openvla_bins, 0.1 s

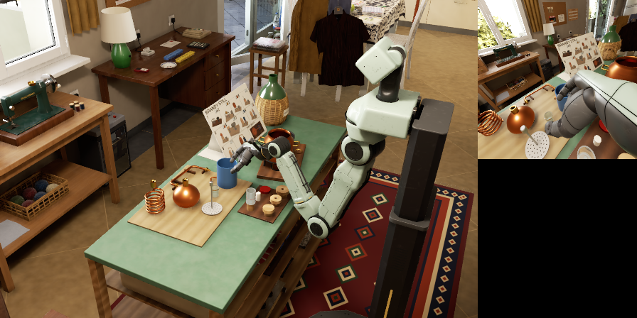R -23 24 2062, -69 64 35, -6 -52 85, 39, tips 20 16 149, 20 96 150, 8 53 90, -13 49 80. Base. Camera 1314, 1 -85 -52

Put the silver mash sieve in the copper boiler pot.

119 135 121 128 127 130 85 128 128 128 128 128 128 128 128 128 128 128 128 128 128 128
